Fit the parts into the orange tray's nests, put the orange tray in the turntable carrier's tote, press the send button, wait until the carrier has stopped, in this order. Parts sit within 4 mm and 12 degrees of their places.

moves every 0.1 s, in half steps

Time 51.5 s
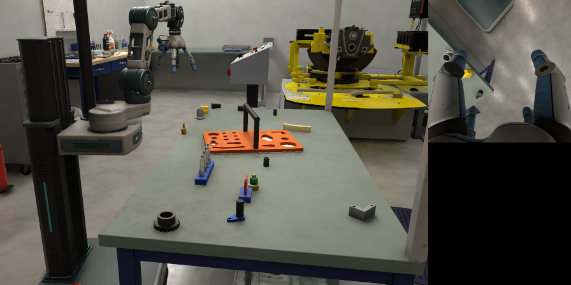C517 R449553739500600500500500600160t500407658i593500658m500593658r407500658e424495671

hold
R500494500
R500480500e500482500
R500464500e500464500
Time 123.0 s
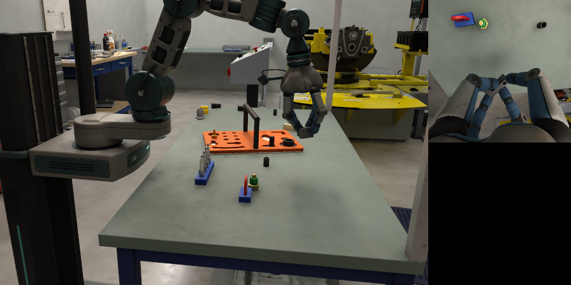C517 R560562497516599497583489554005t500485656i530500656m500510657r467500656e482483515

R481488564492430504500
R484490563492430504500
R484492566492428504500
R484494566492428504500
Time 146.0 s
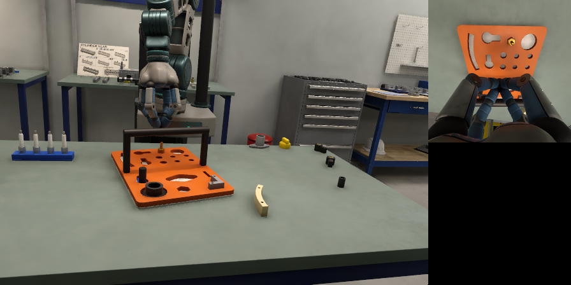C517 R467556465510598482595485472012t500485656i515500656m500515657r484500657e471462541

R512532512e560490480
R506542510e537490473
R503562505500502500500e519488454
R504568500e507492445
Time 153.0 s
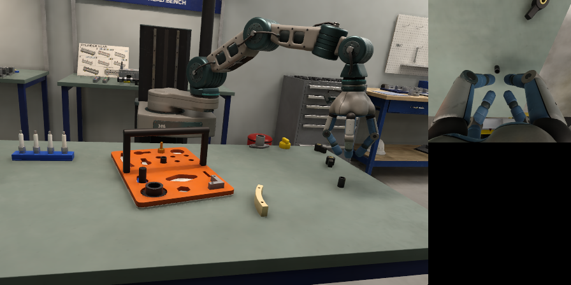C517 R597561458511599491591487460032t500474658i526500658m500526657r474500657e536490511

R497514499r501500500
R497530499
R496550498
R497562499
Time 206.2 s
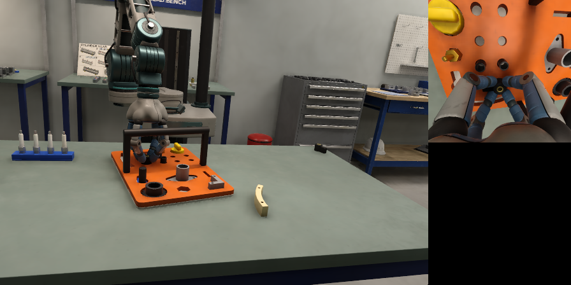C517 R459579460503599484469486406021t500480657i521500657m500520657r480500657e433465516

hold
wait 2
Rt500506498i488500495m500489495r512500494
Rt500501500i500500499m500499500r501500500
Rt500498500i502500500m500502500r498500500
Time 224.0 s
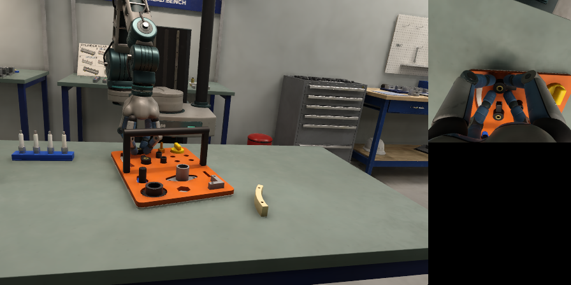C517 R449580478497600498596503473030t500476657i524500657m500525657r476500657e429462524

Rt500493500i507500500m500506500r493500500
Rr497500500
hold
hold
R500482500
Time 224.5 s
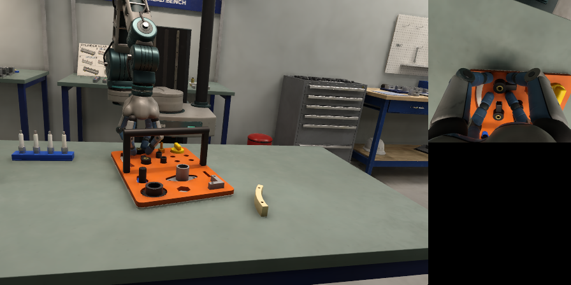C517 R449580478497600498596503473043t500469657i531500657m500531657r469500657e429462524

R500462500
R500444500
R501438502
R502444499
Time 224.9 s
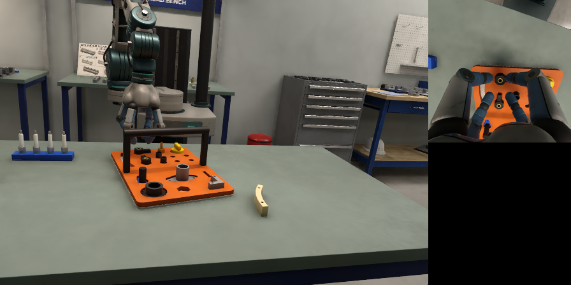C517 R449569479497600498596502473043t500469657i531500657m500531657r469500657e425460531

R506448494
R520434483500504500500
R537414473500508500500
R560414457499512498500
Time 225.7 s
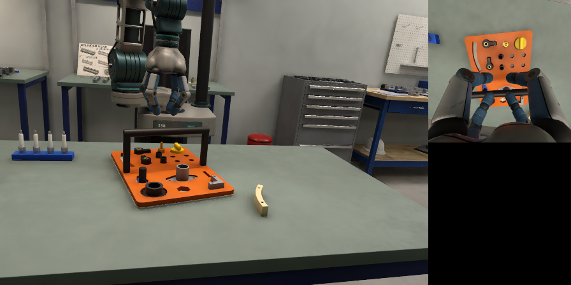C517 R471545462499600496591499459043t500469657i531500657m500531657r469500657e433460522

R608502419491520493500
R608502419491520493500
R611502420493520492500
R611502420492520491500
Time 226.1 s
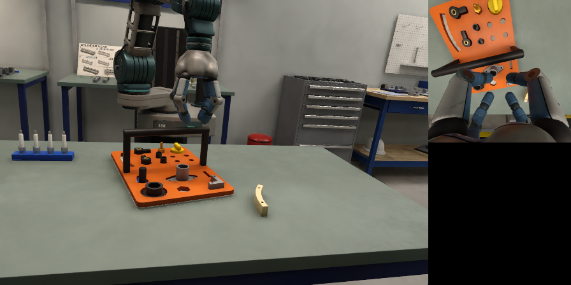C517 R494545445502600492585494447043t500469657i531500657m500531657r469500657e450465507

R611502420490520492500e580538438
R609504421493520492500
R607508422496520493500
R601524423500518496500
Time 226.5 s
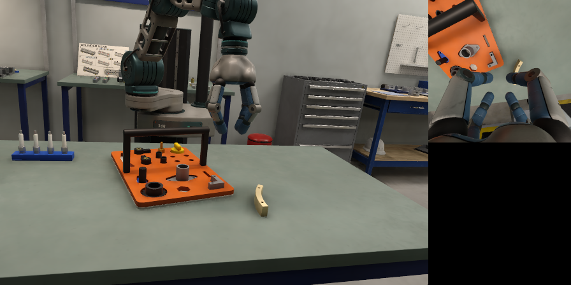C517 R516545429506599488576488436043t500469657i531500657m500531657r469500657e468473492

R590542432504516500500
R570556446512512504500
R551562460516510507500
R531552474513506506500
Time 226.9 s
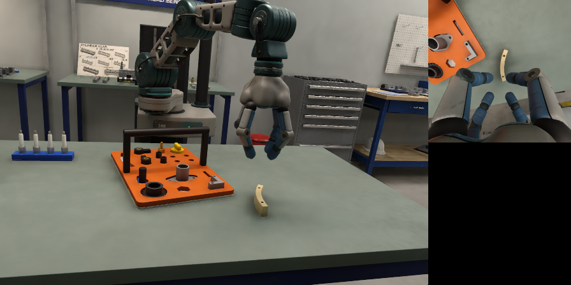C517 R531555417502600496569496428043t500469657i531500657m500531657r469500657e487488478

R517534485508502505500
R506516494504500502500
hold
hold
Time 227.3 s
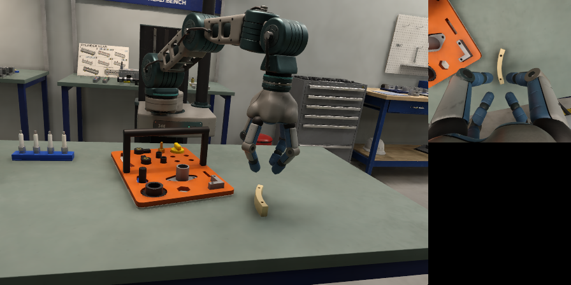C517 R533560415499600500569501427043t500469657i531500657m500531657r469500657e492494474

hold
hold
R499516505i501500500m500501500
R500534512t500503499i496500499m500496499r505500498
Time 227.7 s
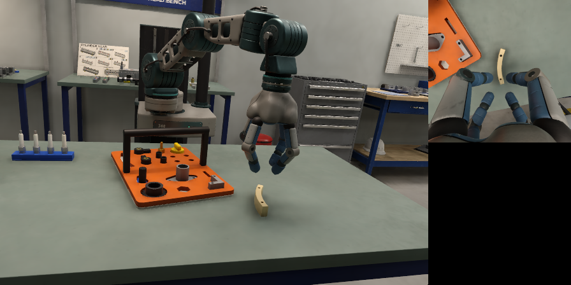C517 R533561416500600500569501427043t500469657i531500657m500531657r469500657e491494474

R500552519499502498500t500501500i499500500m500499500r501500500
R501564521t500503499i495500498m500495498r506500498
R498566515t500507497i489500496m500489496r511500496e492516498
R500560507t500501500i499500500m500499500r501500500
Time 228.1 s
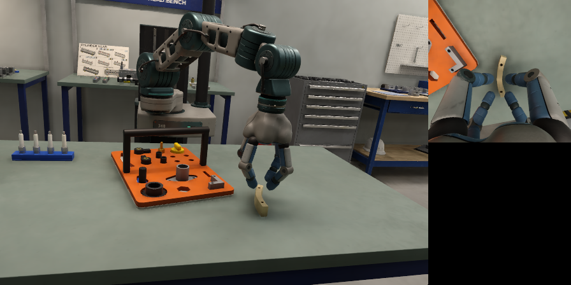C517 R533574420500600500568500427035t500472656i527500655m500526655r475500656e489495475

R499548503t500503499i496500499m500496499r504500499
R501534502t500496502i506500503m500507503r492500503
R500520500
Ri505500502
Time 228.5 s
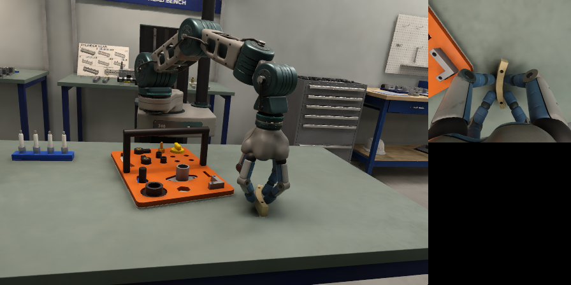C517 R533582420500600500568500427037t500472657i527500656m500527656r473500656e490498474

hold
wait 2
Rt500504500i496500500m500495500r505500500
hold
Ri496500500
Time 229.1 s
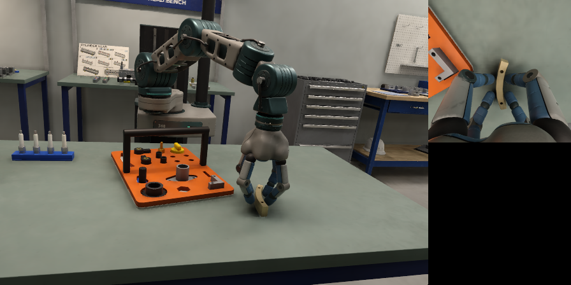C517 R533582420500600500568500427037t500472657i528500657m500528657r472500657e489498474

Rt500504500i496500500m500495500r505500500
Rt500504500i496500500m500495500r505500500
Ri496500500
Rt500504500i496500500m500495500r505500500
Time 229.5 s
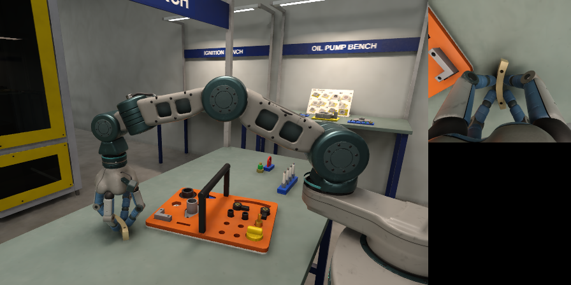C515 R438595402500600500400500506026t500477657i524500657m500523657r478500657e508511393

Rt500504500i496500500m500500499r499500500
Rt500499500i499500499m500498499r502500499
Rt500505497i491500495m500490495r510500495
Rt500510494i483500491m500481491r519500490
Rt500514493i479500489m500477488r523500488
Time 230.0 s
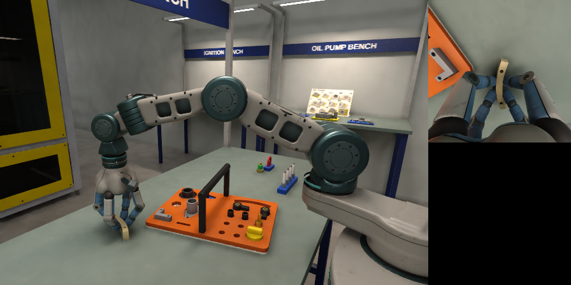C515 R438595402500600500400500506021t500479656i520500656m500520657r480500657e508511393

Rm500479489
hold
hold
R500480500
R500458500
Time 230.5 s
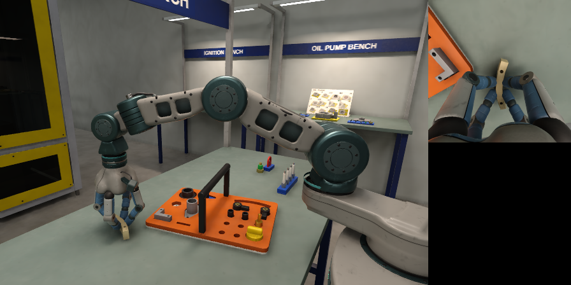C515 R439595402500600500400500506020t500480656i519500656m500519657r481500656e508511393

R500428500
R502408500501500504500
R502392500505500513500
R506386499507500522500
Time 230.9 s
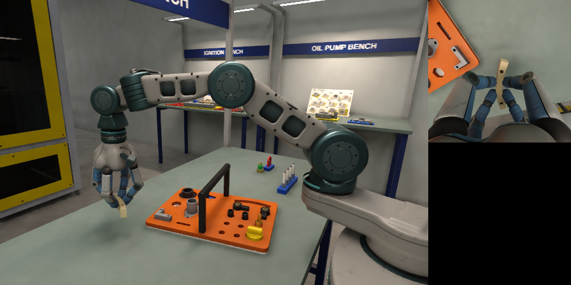C515 R438579403497600501400497506020t500480656i519500656m500519657r481500656e513502392

R521392505509498525500
R540406513508494520500
R572434525506488512500e596448520
R601462535504484501500
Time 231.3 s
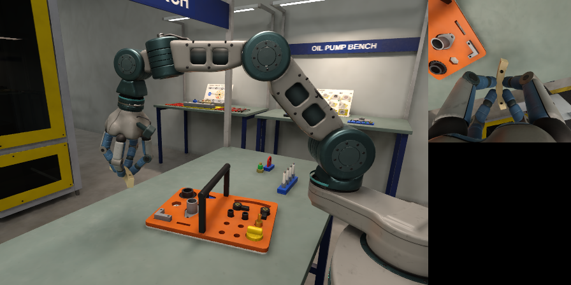C515 R446557405480598506402480501020t500480656i519500656m500519657r481500656e531489393

R619484544501482494500
R624496543500482490500
R624500543499480487500
R626500543499480487500
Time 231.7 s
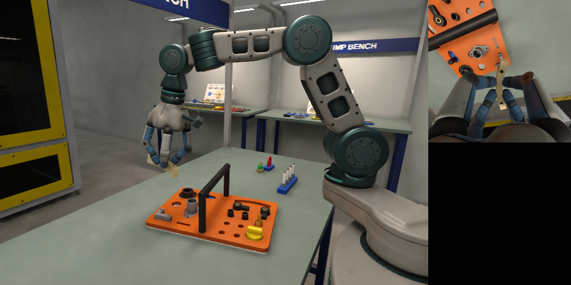C515 R468555413483598506402484489020t500480656i519500656m500519657r481500656e552481398

R625500545499480487500
R626500543498480489500
R624502543498480489500
R624502543499482487500
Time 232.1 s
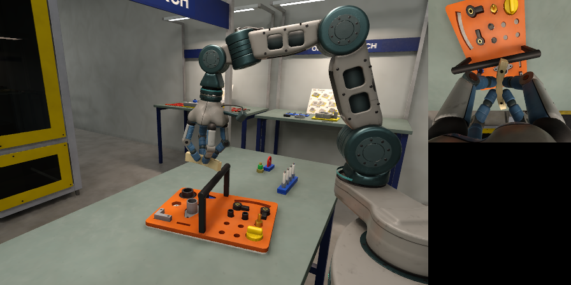C515 R498555423490599503404491474020t500480656i519500656m500519657r481500656e572476401

R623500545499482487500
R621500544496482489500i482500491m499479489
R614508540496482489500m499479489
R597522534498484491500m499479489
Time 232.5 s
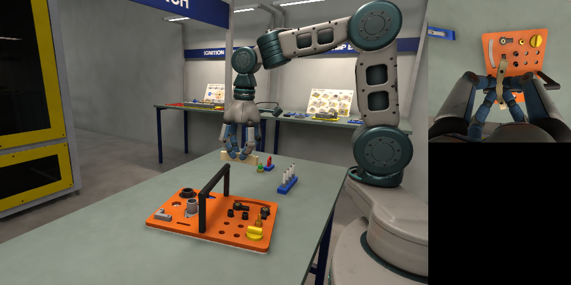C515 R523556431497600501408497461020t500480656i519500656m500519657r481500656e588474400

R564554523499490494500m499480489
R536584512499494496500m499480489
R513598505m499479489
R503596503m499479489e470516522
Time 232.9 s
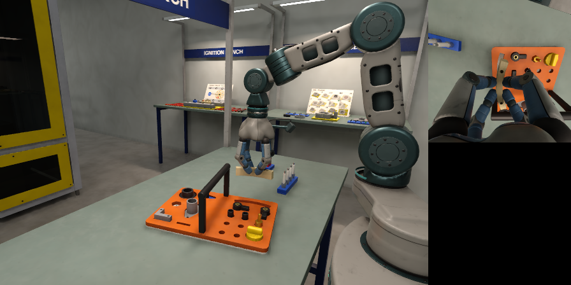C515 R533571435500600499410500456020t500480656i519500656m500519657r481500656e589474402

R500584500m498479489
R500572498m498479489
R498554500m498479489
R500540500m498479489
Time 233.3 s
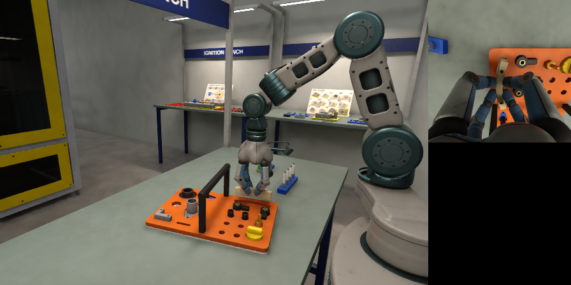C515 R533587435500600500410500456020t500480656i519500656m500519657r481500656e583478406

R500520500m498479489
R500506500m498479489
Rm498479489
Rm498479489
Rm498479489
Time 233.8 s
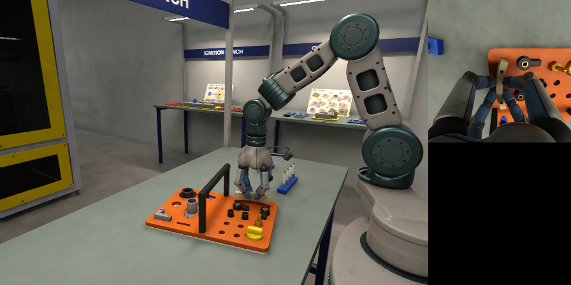C515 R533589435500600500410500456020t500480656i519500656m500519657r481500656e581478407

Rm498479489
Rm498479489
Rm498479489
Rm498479489
R500502500m498479488
R498506500500502502500i482499491m498479488
R498508498i482499491m498479488
R500508498500500502500i482499491m498479488
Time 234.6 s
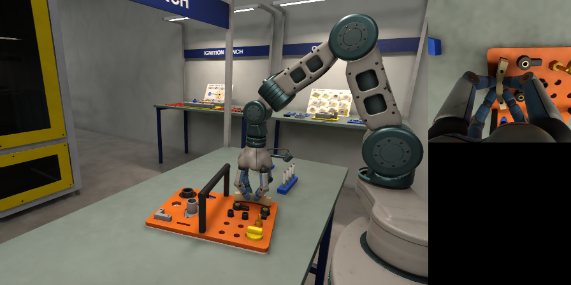C515 R533590434499600500410499457019t500480656i519500656m500519657r481500656e581479407

R500506500i482499491m498479489
R500506500i482499491m498479489
R500508500i482499491m498479489
R500512500m498479488r521499488
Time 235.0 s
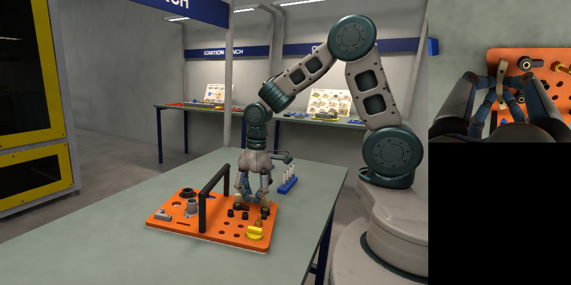C515 R533592434499600500410499457020t500480656i519500656m500519657r481500656e581479408

R500510500m497479488r521499488
Rm497479488r521499488
Rm497479488r521499488
R500500500i482499491m497479489r521499489
Ri482499491m497479489r521499489
Rm497479488r521499488
Ri482499491m497479488r521499489
Rt500509496i487499493m498484491r516499492
Rt500503499i495500498m499494498r506500498
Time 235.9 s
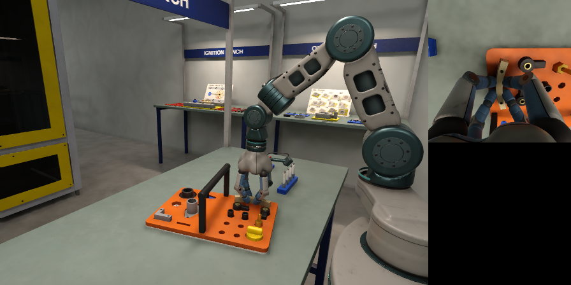C515 R533593435499600500410499457020t500480656i519500656m500519657r481500657e580479408

Rt500499500i501500500m500501500r499500500
Rt500497500i503500500m500503500r497500500
Rt500495500i505500500m500505500r495500500
Rt500491500i509500500m500510500r491500500
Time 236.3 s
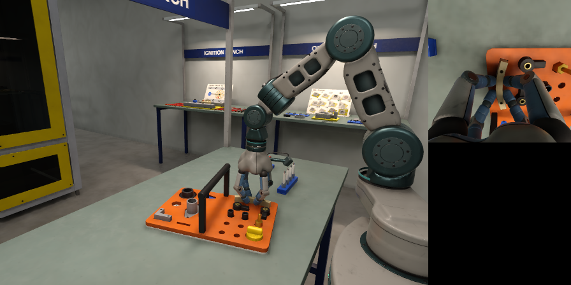C515 R533593435499600500410499457026t500477656i522500657m500522657r477500657e580479408

Rt500490501i510500501m500511500r490500500
Rt500495501i506500501m500507500r494500500
Rm500502500
hold
hold
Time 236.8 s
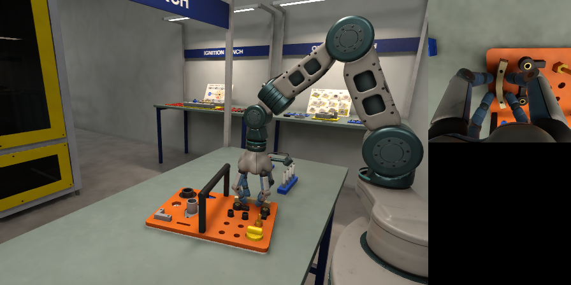C515 R533593435499600500410499457042t500469657i531500657m500531657r469500657e580479408

hold
R500484500
R500464500
R500446500
